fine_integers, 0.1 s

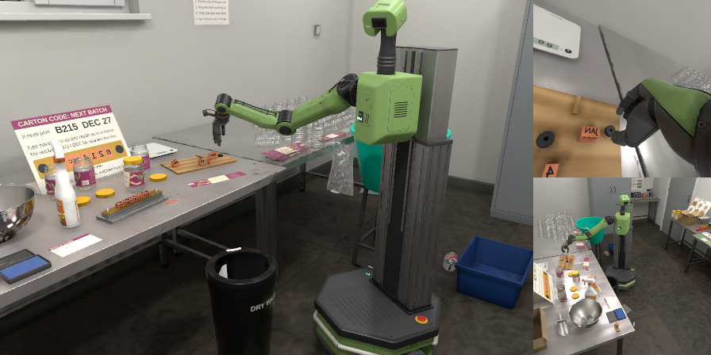R 494 -619 84, 0 -1 -100, -13 -99 1, 31, tips 15 24 124, 23 70 126, 6 70 125, -10 40 67. Base. Camera 1043 1327 614, -35 -87 -33, -93 38 -1
49379,-61906,8439,31290,-2026,-50,3092,1480,2374,12447,2326,6960,12580,592,6971,12518,-1012,4020,6656,0,0,0

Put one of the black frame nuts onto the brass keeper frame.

48635,-62423,5913,31230,-2845,-53,3060,1491,2373,12451,2325,6902,12533,597,7051,12522,-1001,4023,6677,-1,0,0
